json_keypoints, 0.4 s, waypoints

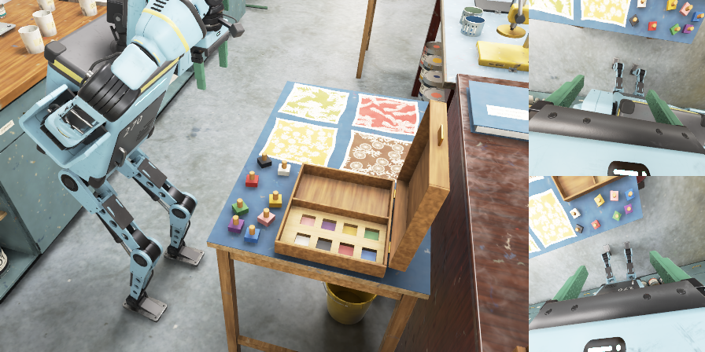R 426 -71 467, 0 0 -100, 0 -100 0, 110. L 298 211 497, 0 0 -100, 0 -100 0, 110. Base. Camera 905 -916 996, -28 69 -67, 93 37 0
{"right": {"points": [426.0, -70.7, 587.5, 425.9, -5.6, 467.5, 425.8, -135.6, 467.4]}, "left": {"points": [298.5, 211.5, 616.9, 298.5, 146.4, 497.0, 298.4, 276.4, 496.9]}, "base": [0.0, 0.0, 0.000]}

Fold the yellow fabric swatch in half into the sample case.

{"right": {"points": [425.8, -71.2, 586.6, 425.9, -6.0, 466.7, 425.8, -136.0, 466.5]}, "left": {"points": [297.7, 211.6, 617.0, 297.8, 146.5, 497.0, 297.7, 276.5, 496.9]}, "base": [17.1, 67.5, -0.034]}
